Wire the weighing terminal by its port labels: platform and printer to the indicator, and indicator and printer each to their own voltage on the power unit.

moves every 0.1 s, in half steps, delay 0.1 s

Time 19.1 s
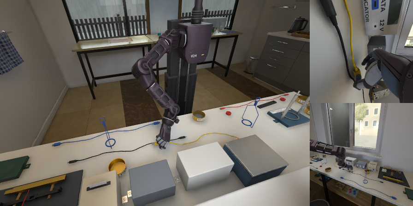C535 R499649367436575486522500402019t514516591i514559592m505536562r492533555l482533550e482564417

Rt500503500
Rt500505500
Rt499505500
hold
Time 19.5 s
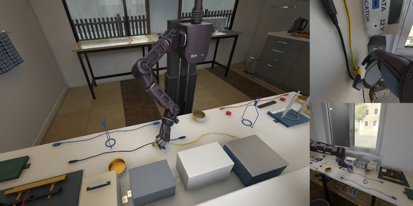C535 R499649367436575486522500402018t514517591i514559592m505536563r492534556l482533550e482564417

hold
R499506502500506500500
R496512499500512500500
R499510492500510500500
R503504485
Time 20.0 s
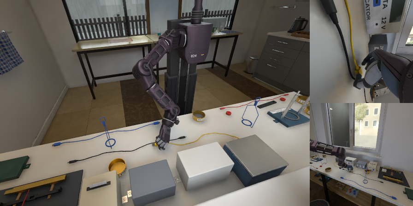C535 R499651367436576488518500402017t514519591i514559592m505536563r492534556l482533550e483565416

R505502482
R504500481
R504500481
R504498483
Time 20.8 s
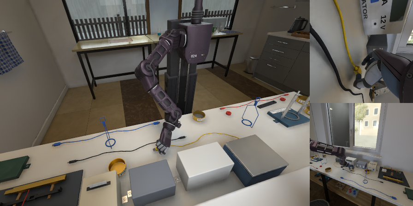C535 R499649361435576490516500401017t514519591i514559592m505536563r492534556l482533550e485565415

R499444512e474460506
R499456509
R501476506
hold
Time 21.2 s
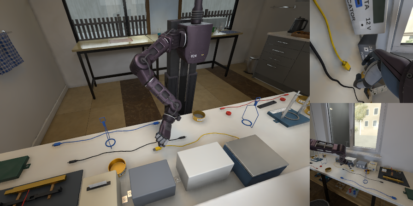C535 R499638363435576489516500401017t514519591i514559592m505536563r492534556l482533550e480558416

R502498501
hold
R502502501
R503518500500492500500
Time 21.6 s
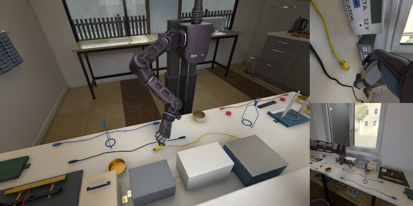C535 R499637363435576490516500401017t514519591i514559592m505536563r492534556l482533550e480557416

R505536496500482500500
R505548496500478500500
R507548497500478500500
R506538499500486500500
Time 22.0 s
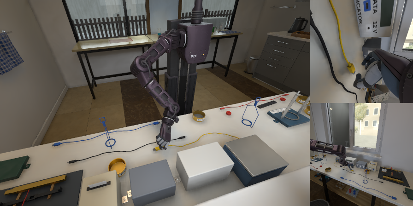C535 R500645362437576482528500404017t514519591i514559592m505536563r492534556l482533550e481561417

R503526500499494502500
R502522501
R502520501
hold
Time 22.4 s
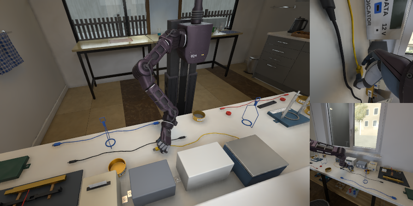C535 R500651361437575479532500405017t514519591i514559592m505536563r492534556l482533550e483565417

R502502501
Rt501501499i501497499
Rt501504498i501494498m500500498r500500498l500500498
Rt501507498i501491497m500500497l501500498
Rt501509498i501491497r500500497
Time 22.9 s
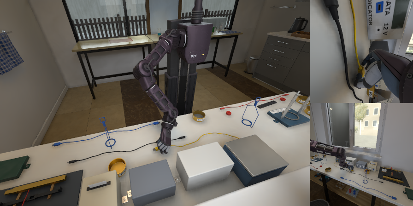C535 R500652361438575479532500405014t513520590i514557591m505536562r492534555l482533550e483566417

Rt501508498i501492498m500500497l501500498
Rt501507499m500500497r500500498
Rt501505499r500500498l500500498
R502498501t501504499i501496499m500500497r500500498l500500498
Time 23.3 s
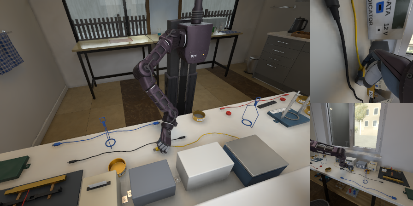C535 R500652361438575479532500405005t514526589i515551589m505536558r492534552l483533547e483566417

R500494500t501504498i501495498r500500498
R502482501500496500500t501503498m500500497r500500498l500500498
R507466505498492499500t500503499i500496499r500500498
R519450508498476499500m500501498l500501498
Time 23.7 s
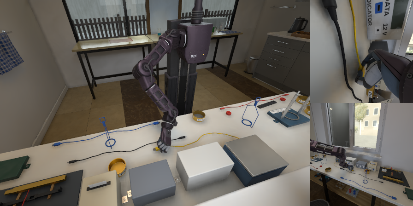C535 R500651361438575478534500406004t514526589i515551590m505536555r492534550l482533545e482565417

R532440510500458500500r499501499
R547444513501450498500t501504499i501495499
R556456515501450498500t501505498i501494498r500501499l500501499
R561468514500448500500t501507498r500501499
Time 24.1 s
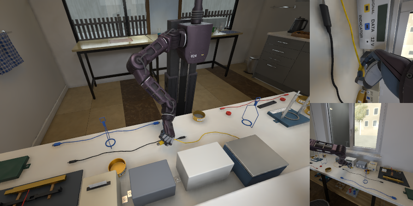C535 R507640363446576463556500417005t514526590i515550591m505537553r491534548l482534543e475558421

R561476514500446500500t501508497i501493496
R566480514501444498500t501509497i501492496r500501499e486496512
R569484517501446498500t501510496i502491495e491500509
R572484516500446500500e501496498
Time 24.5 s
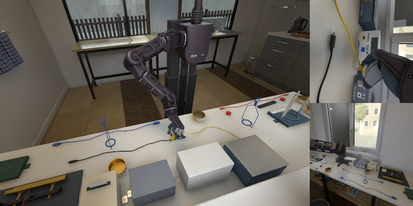C535 R521634365465576445584500446005t514526590i515550591m505537553r492535547l482535543e471555423

R571486514500446500500t501511495i502490494e506490492
R567486508501444498500e512490486
R561488504501446498500
R563490493501450498500
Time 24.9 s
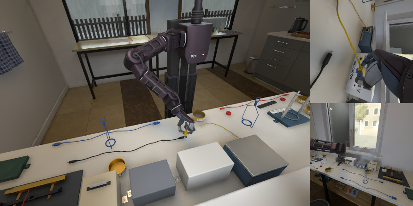C535 R536631367490576436599500484005t514526590i515550591m505537553r492536547l482535543e473553421

R569492485501452498500
R562494478500458500500t501509496i502491495
R543496477500468500500t501510496i502490495
R524498487500480500500i502490494
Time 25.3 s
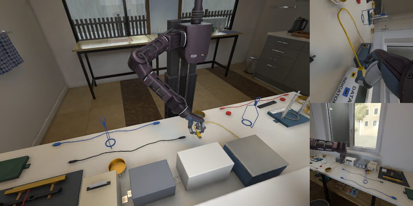C535 R550629364513576437598499519005t514526590i515550591m505537553r492536547l482535543e480553415

hold
R500498503t501507497i501492496
Rt501505498i501495497
R502502501t501504499
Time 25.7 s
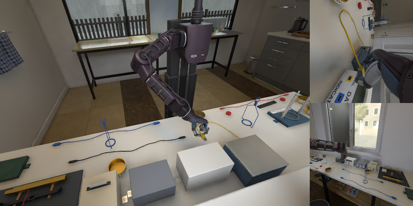C535 R553629363518576438596499528005t514526590i515550591m505537553r492536547l482535543e482554414

R503520495499502502500i501495498r500500501l500500501
R504542491500502503500t500504499i501496498m500500501
R505554486499504504500m500500502
R503552485r500500501l501500501
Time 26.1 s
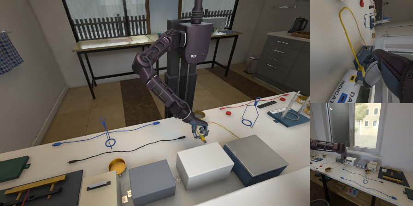C535 R553634361517577438596500527005t514526591i515550591m505537553r492536548l482535543e484558413

R506540485498502503500
R506526485t500503499m500500501r500500501
R504510491l500499501
R502502497
